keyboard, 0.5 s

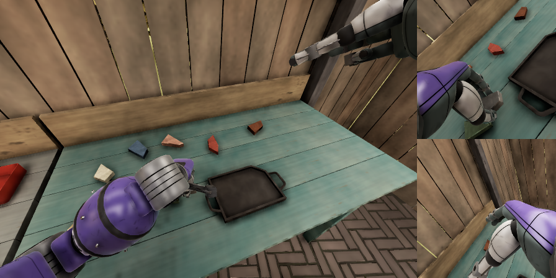R 174 66 278, -48 56 67, 80 -2 60, 96, tips 15 -12 123, 24 105 124, 6 106 125, -10 40 66. L -61 424 260, 0 100 2, 0 2 -100, 28, tips 15 -24 125, 23 -65 126, 6 -68 125, -10 -42 56. Base. Head 10 42. Camera 500, 0 67 74, 100 0 0

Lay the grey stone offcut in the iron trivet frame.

L> d93 f7 s28 q3 x14
